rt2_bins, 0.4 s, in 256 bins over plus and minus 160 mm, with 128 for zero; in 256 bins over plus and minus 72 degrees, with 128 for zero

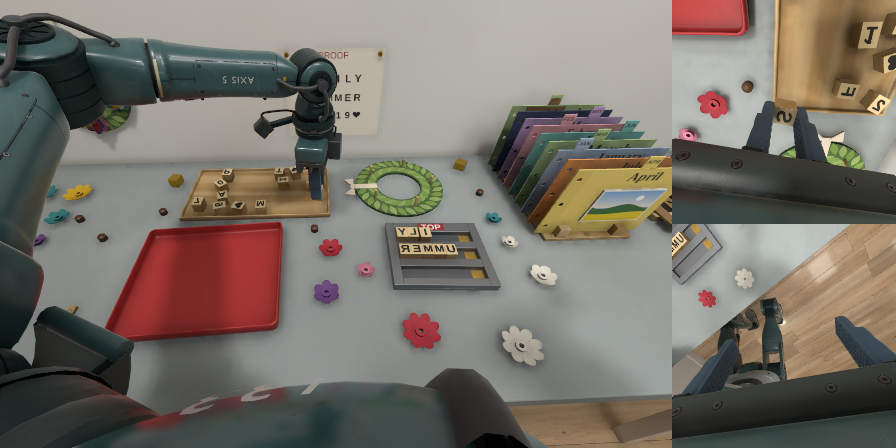R 318 -269 1135, 0 0 -100, 0 -100 0, 110. L 523 229 868, 0 0 -100, 97 24 0, 23. Base. Head 21 46. Camera 105 29 1238, 65 25 -71, 36 -93 0

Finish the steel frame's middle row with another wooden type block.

0 128 128 128 128 128 128 0 122 37 128 128 128 133 216 128 128 128 128 128
